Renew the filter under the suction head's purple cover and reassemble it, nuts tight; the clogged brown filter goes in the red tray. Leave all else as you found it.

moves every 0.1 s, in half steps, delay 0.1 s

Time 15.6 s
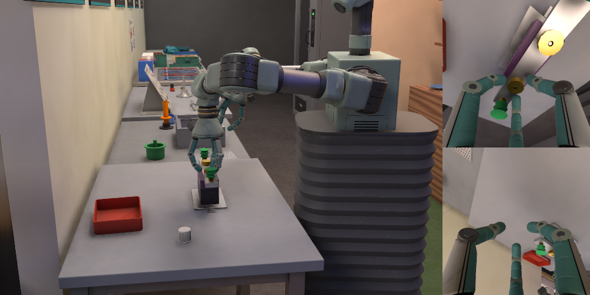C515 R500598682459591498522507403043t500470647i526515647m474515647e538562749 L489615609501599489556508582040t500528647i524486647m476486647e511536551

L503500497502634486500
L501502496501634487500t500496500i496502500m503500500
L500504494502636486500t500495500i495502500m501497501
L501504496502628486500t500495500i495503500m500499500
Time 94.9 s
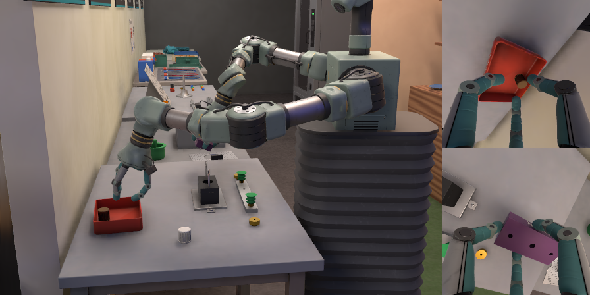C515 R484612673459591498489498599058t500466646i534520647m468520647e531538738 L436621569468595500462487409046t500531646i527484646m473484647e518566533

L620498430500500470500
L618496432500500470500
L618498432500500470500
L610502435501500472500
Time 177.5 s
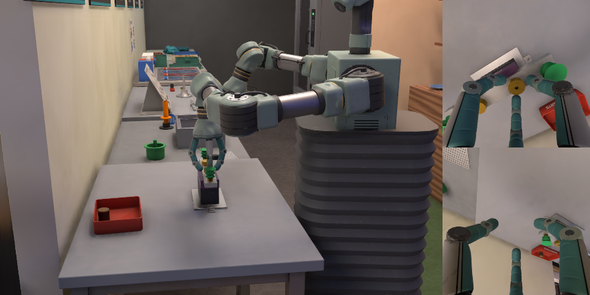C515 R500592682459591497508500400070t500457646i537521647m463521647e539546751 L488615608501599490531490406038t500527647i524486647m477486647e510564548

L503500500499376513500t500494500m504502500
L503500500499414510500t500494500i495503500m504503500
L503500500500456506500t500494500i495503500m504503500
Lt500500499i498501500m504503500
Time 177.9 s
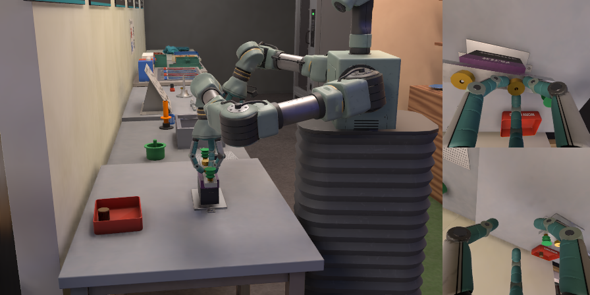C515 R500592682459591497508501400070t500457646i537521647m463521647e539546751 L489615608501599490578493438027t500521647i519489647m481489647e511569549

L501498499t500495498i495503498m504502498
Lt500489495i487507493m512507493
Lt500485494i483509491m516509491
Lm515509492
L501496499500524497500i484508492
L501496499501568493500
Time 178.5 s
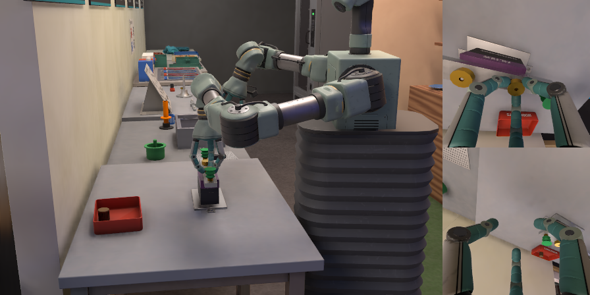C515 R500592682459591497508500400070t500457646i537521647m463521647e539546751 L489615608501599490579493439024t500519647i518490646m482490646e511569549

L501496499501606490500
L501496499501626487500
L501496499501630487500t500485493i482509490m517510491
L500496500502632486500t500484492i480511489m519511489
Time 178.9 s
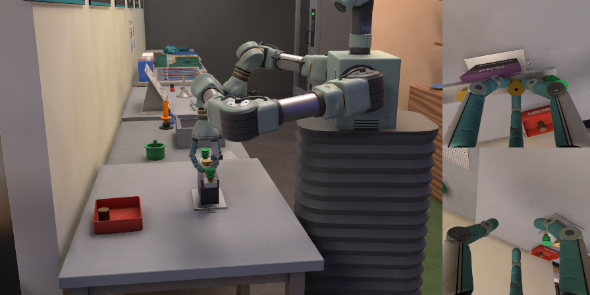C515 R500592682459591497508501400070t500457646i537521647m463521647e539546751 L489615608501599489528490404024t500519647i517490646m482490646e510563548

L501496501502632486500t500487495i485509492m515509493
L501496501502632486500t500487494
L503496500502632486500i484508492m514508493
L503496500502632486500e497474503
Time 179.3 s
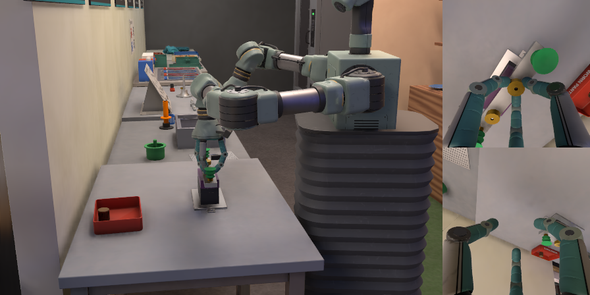C515 R500592682459591497508501400070t500457646i537521647m463521647e539546751 L488615608501599490449492414024t500520647i518490647m483490646e510556547

L503496500501632487500
L503498500501632487500
L504498501499632486500
L504498501499632486500
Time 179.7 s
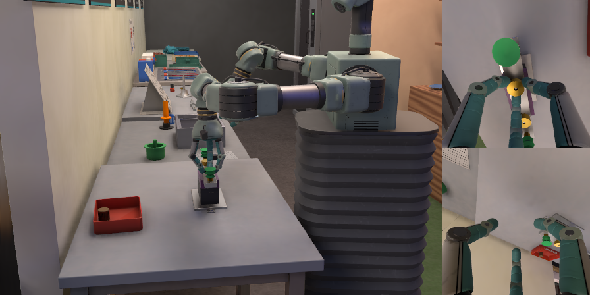C515 R500593682459591497508501400070t500457646i537521647m463521647e539546751 L488615608501599490405497468024t500519646i518490647m483490646e510552547

L506498500501632484500
L504498498501632484500t500486494i481510489m516510492
L504496498501630484500t500485493i479511487m518512490
L504498498501630487500t500483492i477512486m520513488
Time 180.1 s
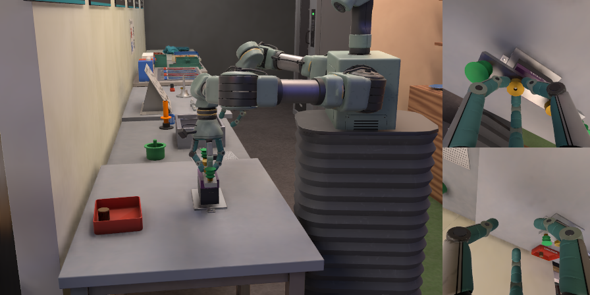C515 R500592682459591497508500400070t500457646i537521647m463521647e539546751 L488615608501599490417507555024t500519646i517490647m482490646e510545548

L504498498501632487500m521513488
L506498497501632487500
L506498497499632486500t500484493
L506498497499632486500
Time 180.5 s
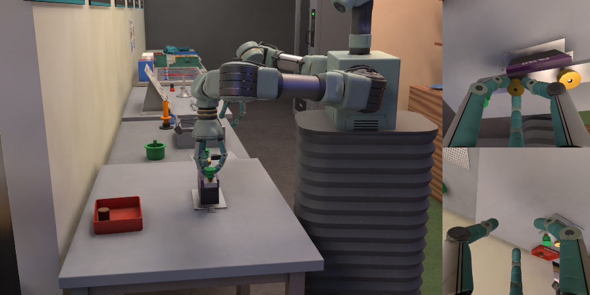C515 R500592682459591497508500400070t500457646i537521647m463521647e539546751 L488616609500600490483510598023t500518646i517490647m482490646e511540549

L506498497499632486500
L504498496499632486500
L504498496499632486500m523512486
L504498496499632486500
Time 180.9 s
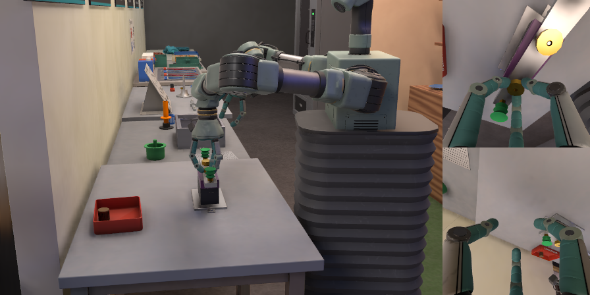C515 R500592682459591497508500400070t500457646i537521647m463521647e539546751 L488616609501600490560508580023t500518646i516490646m481490647e511536551

L503498494499632486500
L501498496501632487500
L501496496501618487500t500492496i489506494m512506494
L501496496501598490500t500499500i500500501m501500500
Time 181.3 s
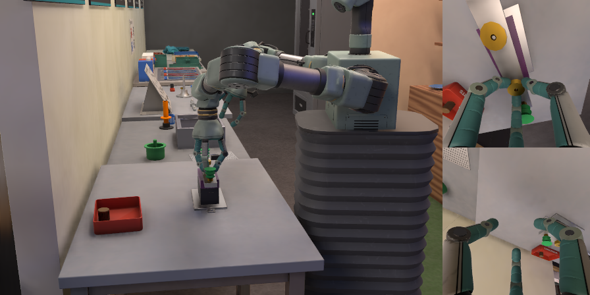C515 R500592682459591497508500400070t500457646i537521647m463521647e539546751 L489616609501600490599500512023t500519646i516490646m481490647e511533552

Lt500501500i501499500m499499500
L500496497499502501500t500502500i502499500m498498500
L500496497497448506500t500503499i503498499m497498499
L501494499498406509500t500506499i506497500m495497500e496522499
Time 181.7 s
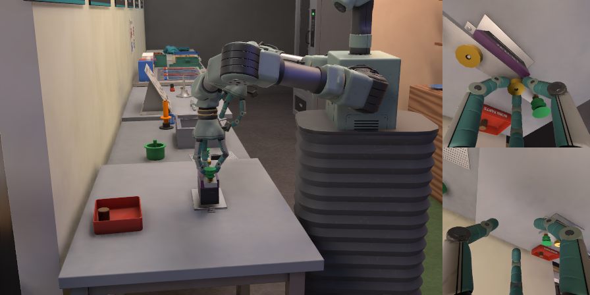C515 R500592682459591497508500400070t500457646i537521647m463521647e539546751 L489615608501599490599498486029t500522647i519489646m479489647e511532552

L503494500498382511500t500506500i506496500m497498500
L503494500498372514500i504498500
L501494501498370514500
L504496498498368514500
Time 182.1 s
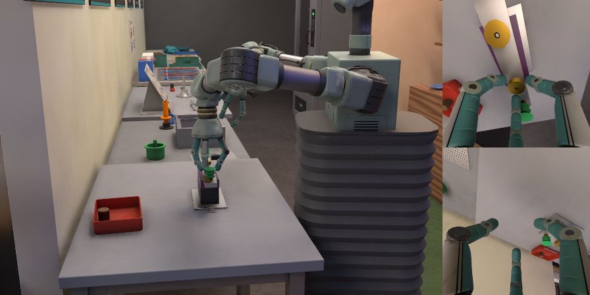C515 R500593682459591497508500400070t500457646i537521647m463521647e539546751 L488615609501599489585505553038t500528647i524486646m479486646e511535551

L506498497501368514500m495500500
L503498497499368516500
L501498499499368516500m499500500
L501498499498368514500
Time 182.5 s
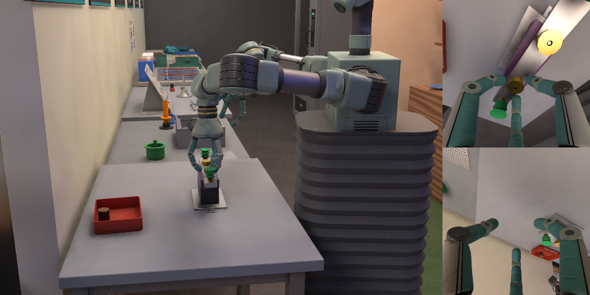C515 R500592682459591497508501400070t500457646i537521647m463521647e539546751 L489614609501599490520510597041t500528647i524486646m475486646e511539550

L503498500499368513500
L503498500498368514500
L503498500498368514500
L501498499498368514500
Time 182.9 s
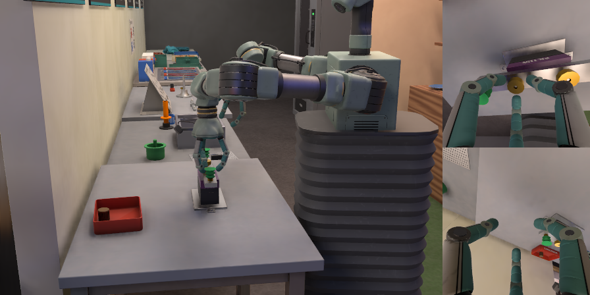C515 R500592682459591497508500400070t500457646i537521647m463521647e539546751 L488615609501599489442509581041t500528647i524486646m475486647e510543549

L503498500498368514500
L504498498499368513500
L506500497499368513500i501496501
L503498497499368516500
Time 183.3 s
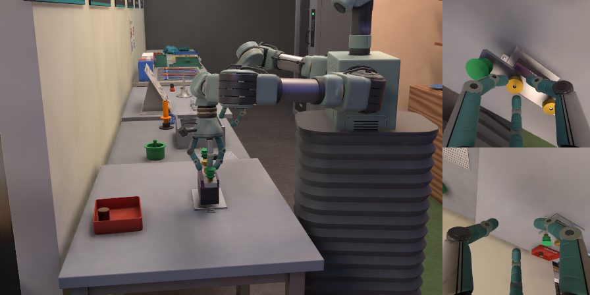C515 R500593682459591497508500400070t500457646i537521647m463521647e539546751 L488615609502599489401503514040t500528647i524487646m475486647e510548548

L503498497498368514500
L501498499498368514500
L503498500498368514500i500501500
L501498501498368514500
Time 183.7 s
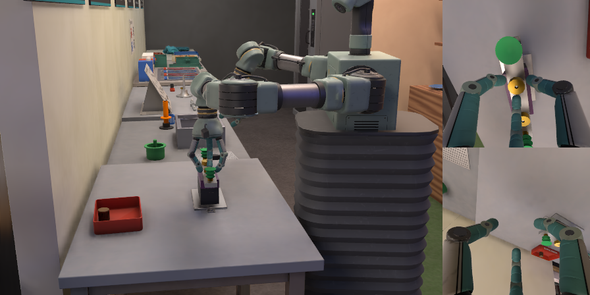C515 R500592682459591497508501400070t500457646i537521647m463521647e539546751 L489615608501599489421495438040t500528647i524485646m475486647e510554548

L503498500498368514500e500544503
L501500499499370513500
L503500497499370513500
L501502499498368514500
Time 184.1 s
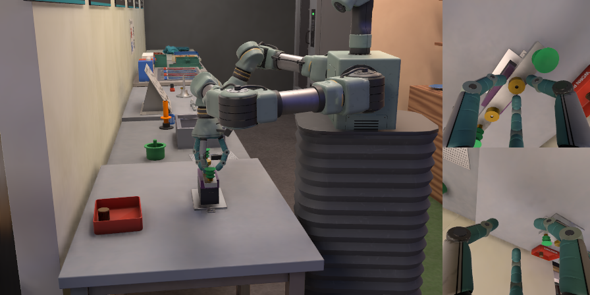C515 R500592682459591497508500400070t500457646i537521647m463521647e539546751 L488615609502599490491490401040t500528647i524486646m475486647e510561548

L501502499498368514500t500495500i496502500m504502500
L503502500498368514500
L503500497499392513500t500495500i496502500m505502500
L504500498499436507500t500495500i496502500m505502500
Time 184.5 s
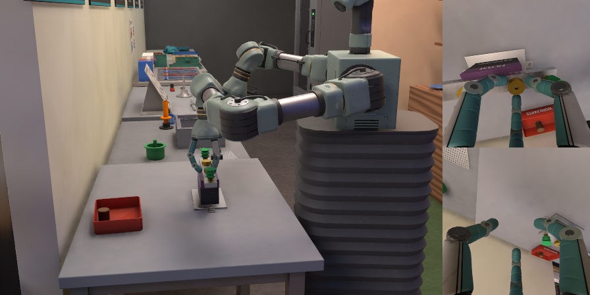C515 R500592682459591497508500400070t500457646i537521647m463521647e539546751 L488615608502599490565491425033t500524647i521488646m478488647e511567549

Lt500495500i496502500m504502500
Lt500495500i500500501m504503500
Lt500497498i496502498m505503498
Lt500491495i487507493m513508493
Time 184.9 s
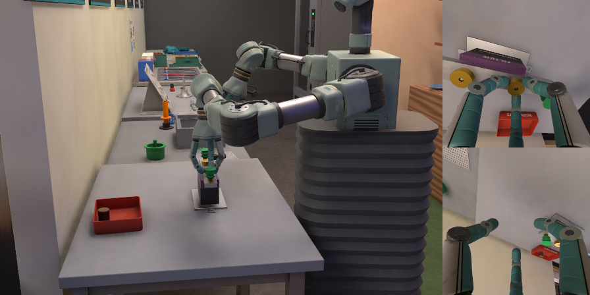C515 R500592682459591497508501400070t500457646i537521647m463521647e539546751 L489615608501599490579492439027t500520647i519489647m481489647e511568549

L501498499501524499500t500485492i481511489m519511488
L503496500501566493500t500488495i485509493m515509492
L503496500501606490500i486509493
L503496500501626487500t500488495
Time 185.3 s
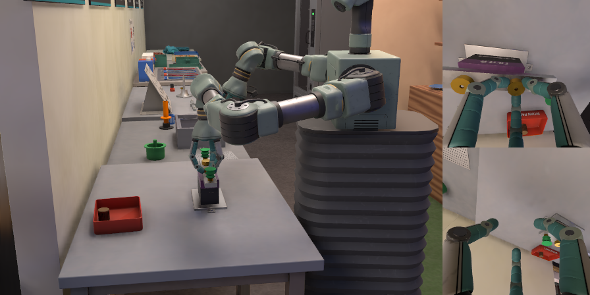C515 R500592682459591497508501400070t500457646i537521647m463521647e539546751 L489616608501599490554491417024t500520646i517489646m483490646e511565548

L503496500502630486500t500487494i485510492m515509492
L501496499502632486500m516509492
L501496499502632486500
L503496500502632486500
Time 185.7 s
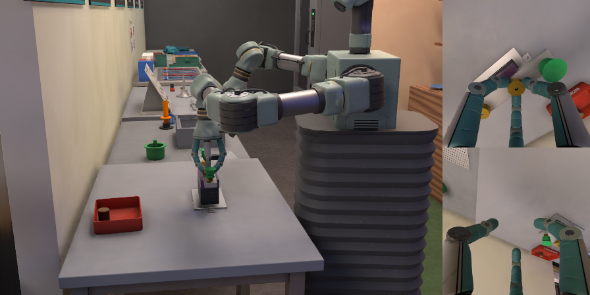C515 R500592682459591497508501400070t500457646i537521647m463521647e539546751 L488616608501599490477490403024t500520646i518489646m483490646e510559548

L503496500502632486500i485511491
L503496500502632486500
L504496498501632487500
L504496498501632487500
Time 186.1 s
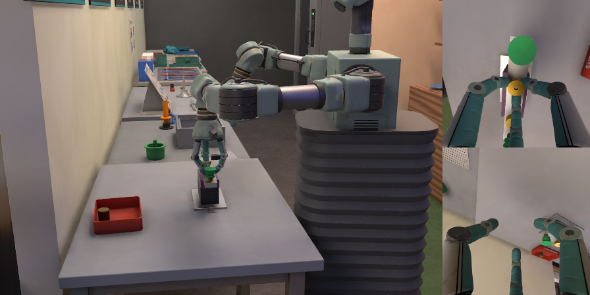C515 R500592682459591497508501400070t500457646i537521647m463521647e539546751 L488616608501599490419495442024t500520646i518489646m483490646e510554547

L504496498501632487500
L501498499501632484500t500486493i484511490m516509491
L501498499499632486500e498480511
L501496499499632486500i483512490m517510491
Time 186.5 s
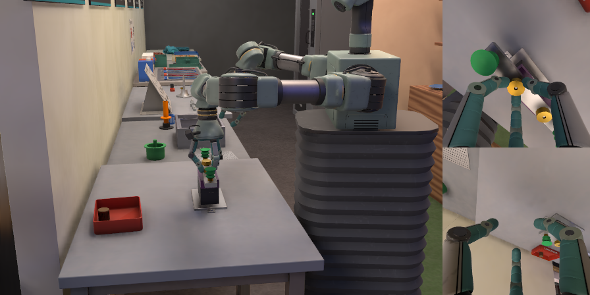C515 R500592682459591497508500400070t500457646i537521647m463521647e539546751 L488616608501599490402503518024t500519646i518489646m483490646e510548548

L504496498501632487500
L503498497502632486500t500485493i483515488m518511489
L503498497502632486500m519512489
L503496497501632484500i481515488
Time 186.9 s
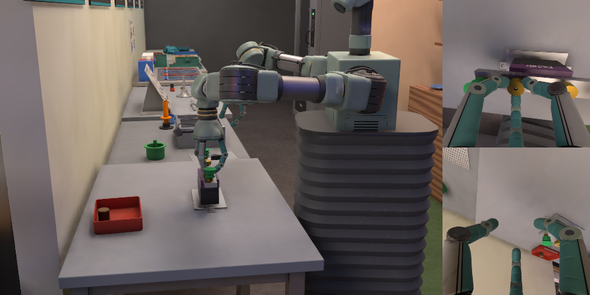C515 R500592682459591497508500400070t500457646i537521647m463521647e539546751 L488616608501599490455509589024t500519645i517489646m483489646e510543549

L503496497499632486500
L501498499501632487500
L501498499501632487500
L503496497501632487500m520512488
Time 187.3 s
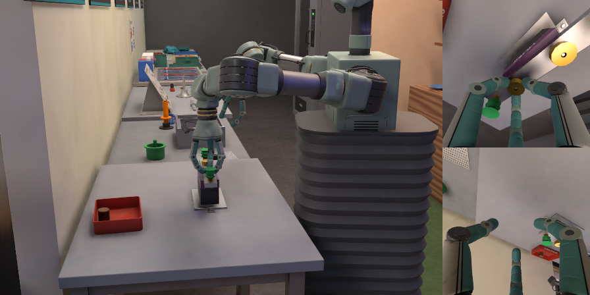C515 R500592682459591497508500400070t500457646i537521647m463521647e539546751 L488616608501600490533509594024t500519646i517489646m482490646e511538550

L503498497499632486500
L501498499499632486500
L503498500499632486500
L503498497502632486500
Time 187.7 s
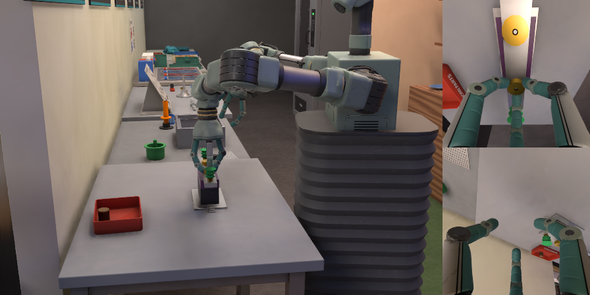C515 R500592682459591497508500400070t500457646i537521647m463521647e539546751 L488616608501599489591504541024t500519646i516489646m482490647e511534552

L503498497501620487500t500492496i491508495m511506494
L503498497501600490500t500499500i500500501m500501500
L503496500500556494500t500501500i501499500m498500500
L503496500499504499500t500502500i502498500m497499500
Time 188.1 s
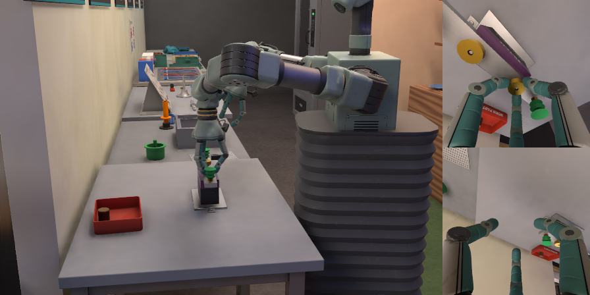C515 R500592682459591497508500400070t500457646i537521647m463521647e539546751 L488616608501599490598498483026t500521646i517488646m481490647e511532552

L503496500499450504500t500503500i503499500m497498500
L503494500499408510500t500505499i505498500m495497499
L503494500499382513500t500505500i505499501m497497500
L501494501498372514500m498498500
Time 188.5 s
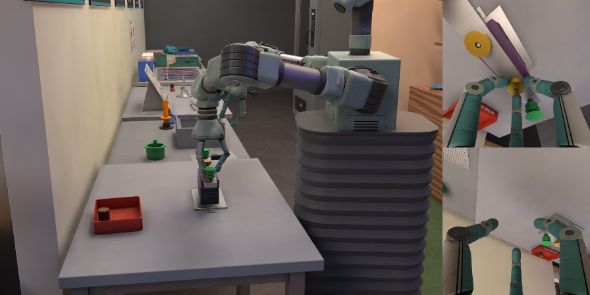C515 R500592682459591497508500400070t500457646i537521647m463521647e539546751 L489615608501599490597501524037t500526646i522486646m476487646e511533552

L503494500498370514500
L504496498499370513500i501500500
L504498496499368513500i501500500m495500501
L503498497499370516500
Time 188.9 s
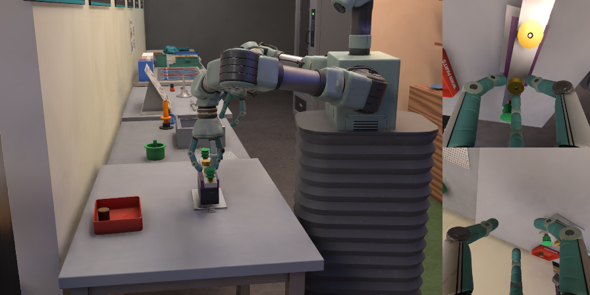C515 R500592682459591497508500400070t500457646i537521647m463521647e539546751 L489615609501599489550508586039t500527646i523486647m476486647e511536551

L501498499498370514500m499500500
L503498500498370514500
L501498501499368513500m501500500
L503498500498368514500e496536496
